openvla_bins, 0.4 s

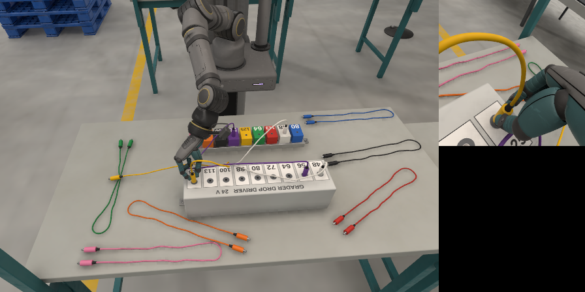R -73 81 787, 19 85 49, -91 34 -24, 1, tips 14 30 104, 14 50 104, 6 37 53. Base. Camera 748, -1 -69 -72

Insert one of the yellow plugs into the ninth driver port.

129 131 131 128 128 128 0 128 131 126 129 125 126 128 128 128 128 128 128
